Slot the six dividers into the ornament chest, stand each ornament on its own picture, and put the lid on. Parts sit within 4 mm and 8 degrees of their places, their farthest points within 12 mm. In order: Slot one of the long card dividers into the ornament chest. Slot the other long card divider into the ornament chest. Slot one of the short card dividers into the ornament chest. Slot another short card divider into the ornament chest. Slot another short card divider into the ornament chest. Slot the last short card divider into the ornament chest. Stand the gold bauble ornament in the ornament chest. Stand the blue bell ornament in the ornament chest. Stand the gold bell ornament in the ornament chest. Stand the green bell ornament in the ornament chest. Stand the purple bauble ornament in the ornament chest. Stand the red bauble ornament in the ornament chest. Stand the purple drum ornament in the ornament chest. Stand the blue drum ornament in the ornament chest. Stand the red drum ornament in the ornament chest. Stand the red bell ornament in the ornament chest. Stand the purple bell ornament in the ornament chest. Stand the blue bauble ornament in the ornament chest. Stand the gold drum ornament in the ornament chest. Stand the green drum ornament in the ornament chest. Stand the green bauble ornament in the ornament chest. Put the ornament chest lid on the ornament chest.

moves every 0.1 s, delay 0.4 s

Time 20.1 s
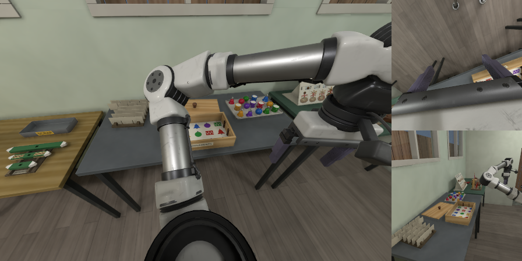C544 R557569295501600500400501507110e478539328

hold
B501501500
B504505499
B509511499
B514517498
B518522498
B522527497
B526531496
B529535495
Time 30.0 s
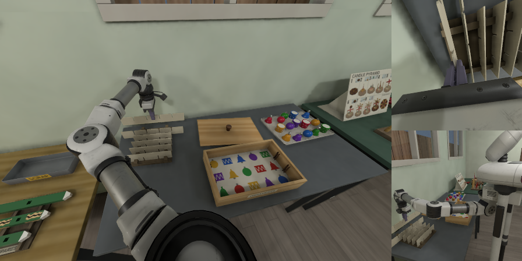C544 R438616397500600500514500401002e429567308

R549500475500499499500
R549500476
R549500476
R550500476499499500500
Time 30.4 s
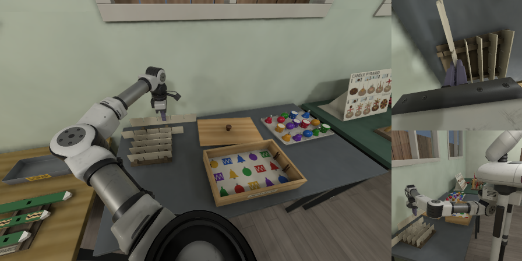C544 R459612386499600500515500401002e425563303

R550500476
R549500476500499499500
R549500476
R549500476500499500500
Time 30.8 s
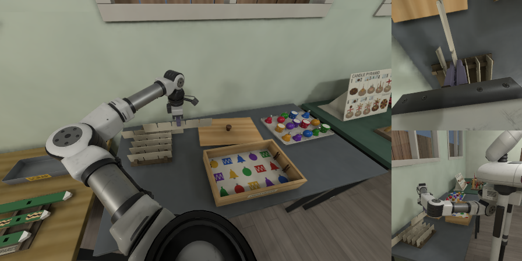C544 R477612377500600500516500401002e425562303

R549500476500499500500
R549500475
R548499475
R548499476500499500500
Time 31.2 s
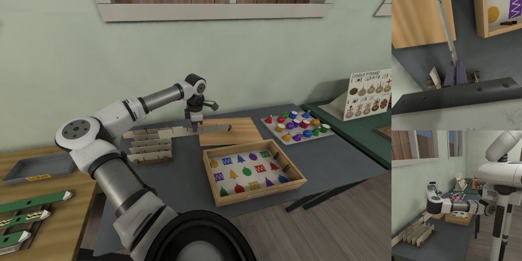C544 R500612365500600500517500402002e431559308

R549500476
R549500476
R549500476500499499500
R548500476
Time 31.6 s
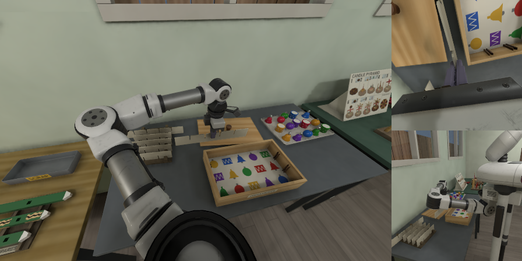C544 R518612356500600500518500402002e437557314

R545503477e536500520
R540506480
R527508487
R515508493
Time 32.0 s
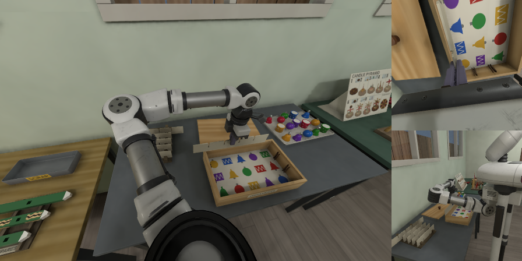C544 R539612345500600500520500402002e449554322

R506506497
R502504499
R500502500
hold
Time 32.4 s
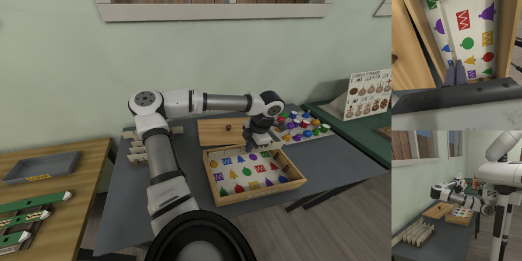C544 R553615338500600500520500402002e462554329

hold
R501502500500500502500
R502504501499500503500
R502506501
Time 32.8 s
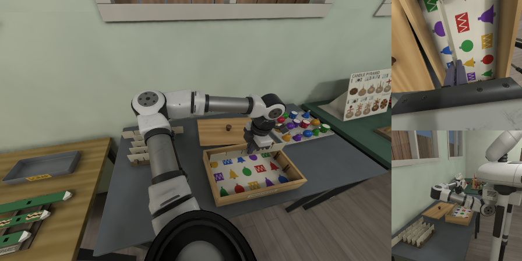C544 R554616338500600500520500402002e464555330

R501507500500500501500
R501506500
R502505500
R501506500
R500507500500500499500
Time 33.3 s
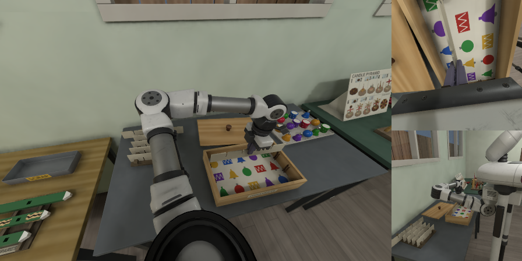C544 R554618338498600499520499402002e466555331

R499508500500500498500
R499509500500500498500
R499512500
R500515500
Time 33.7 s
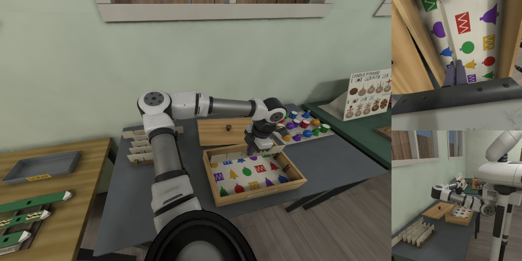C544 R555621338497600499520500402002e466557332

R500521499
R500524500
R500521500
R500515500
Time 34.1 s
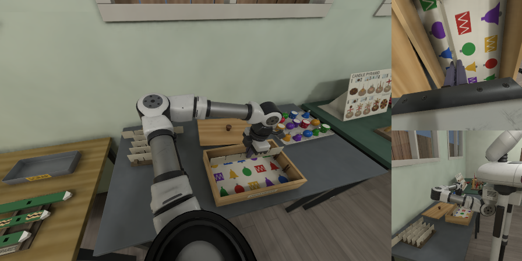C544 R555625338499600499520499402002e465559332

R500509500
R500505500
hold
hold
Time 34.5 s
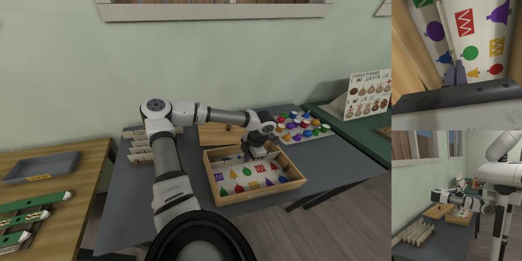C544 R555633338499600499520499402002e466563333

hold
R500501500500500501514
hold
hold
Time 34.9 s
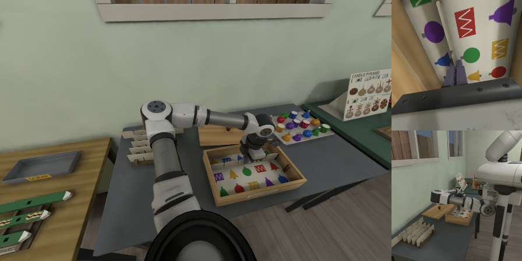C544 R555636338500600500520500402002e465564333

hold
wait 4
R500500500500500500500
hold
R499496500
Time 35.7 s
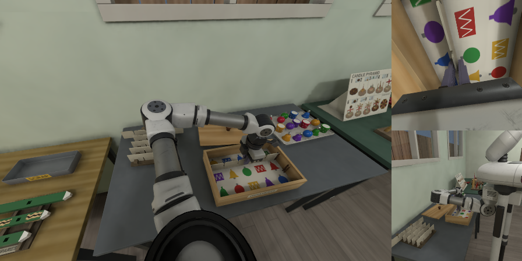C544 R555636338500600500520500402016e465564333

R500490500
R500482500
R500475500
R496470502
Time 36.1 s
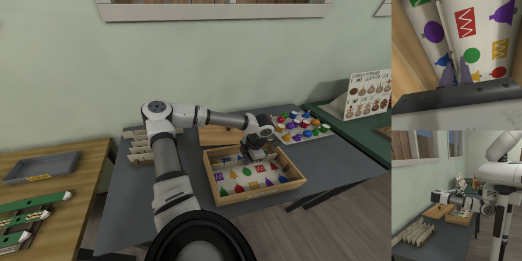C544 R555636338500600500520500402016e465564333

R489465505
R476469511500500500503
R461481517
R451493521499500500504
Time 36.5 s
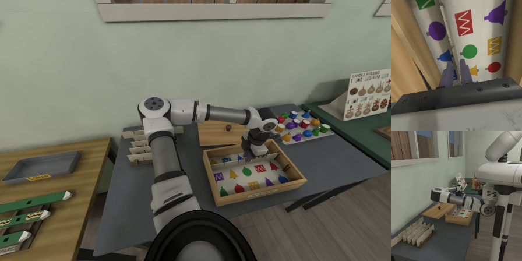C544 R554626338500600500520500402016e464559332

R448499523499501500500
R448501523
R447501522500501500500
R447500523500501500504
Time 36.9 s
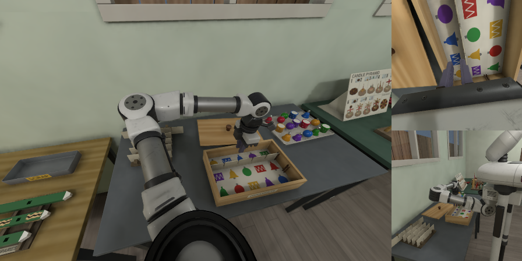C544 R542617343500600500520500402017e456556327

R448500523
R448500522500501501500e476508478
R448500522
R448500523500501501504
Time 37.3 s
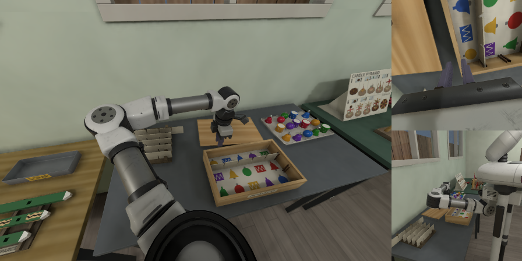C544 R520617353501600499519499402024e440558317

R448501523500501500500
R448501522500501500500
R448500522
R448500523501501501504
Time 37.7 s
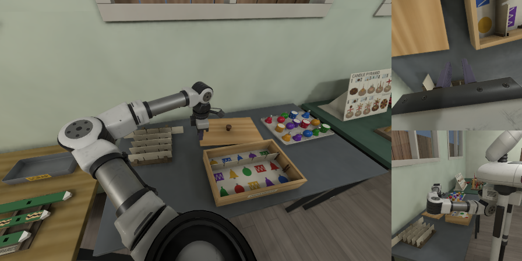C544 R498617363500600500517500402028e429561307

R448500523
R448500522500501500500
R448500522500501500500
R449502522500501500504
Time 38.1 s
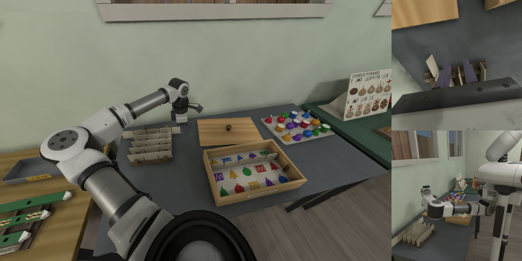C544 R477617372500600499516499401032e424563300

R452503521
R462504517
R475505511
R487505506
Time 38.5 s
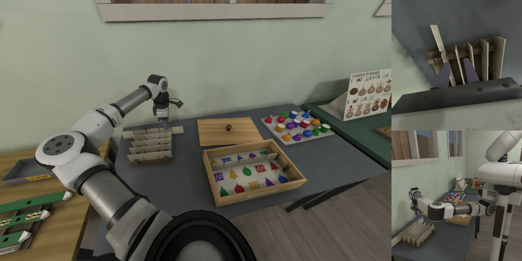C544 R455617382501600500514500401036e422564298

R495505503
R499503501
hold
R500500500
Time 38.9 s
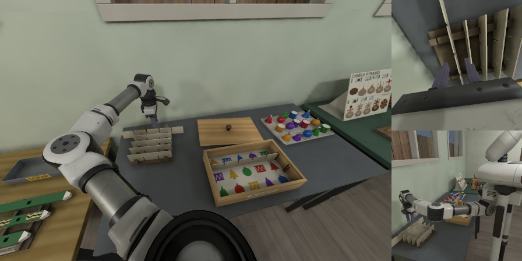C544 R440619388501600500514500401036e423566300

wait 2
R494507499500500500490
R488514498500500500480
R487523498
R490527499500501500478
